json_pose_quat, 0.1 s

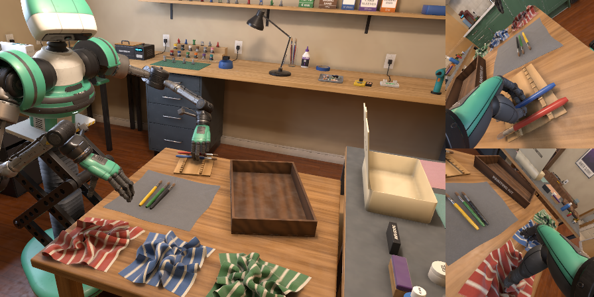R 464 -298 871, 0 1 -100, 94 34 1, 96, tips 15 -12 123, 21 106 124, 4 106 125, -13 107 122, -28 104 102. L 514 222 769, -1 -1 -100, -25 97 -1, 11, tips 15 -34 124, 24 -60 125, 6 -60 125, -9 -40 66, -21 -39 59. Base. Camera 1040 -1003 1425, -29 86 -42, 94 34 4
{"right": {"position": [0.464, -0.298, 0.871], "rotation": [0.002, -0.572, -0.820, -0.005], "gripper": 0.096, "thumb": [0.015, -0.012, 0.123], "index": [0.021, 0.106, 0.124], "middle": [0.004, 0.106, 0.125], "ring": [-0.013, 0.107, 0.122], "little": [-0.028, 0.104, 0.102]}, "left": {"position": [0.514, 0.222, 0.769], "rotation": [0.005, 0.126, -0.992, 0.006], "gripper": 0.011, "thumb": [0.015, -0.034, 0.124], "index": [0.024, -0.060, 0.125], "middle": [0.006, -0.060, 0.125], "ring": [-0.009, -0.040, 0.066], "little": [-0.021, -0.039, 0.059]}, "base": [0.000, 0.000, 0.000]}

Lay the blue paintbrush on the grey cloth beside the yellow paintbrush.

{"left": {"position": [0.514, 0.221, 0.769], "gripper": 0.008, "thumb": [0.016, -0.037, 0.123], "index": [0.023, -0.059, 0.125], "middle": [0.006, -0.059, 0.124], "ring": [-0.009, -0.040, 0.064], "little": [-0.021, -0.039, 0.057]}}
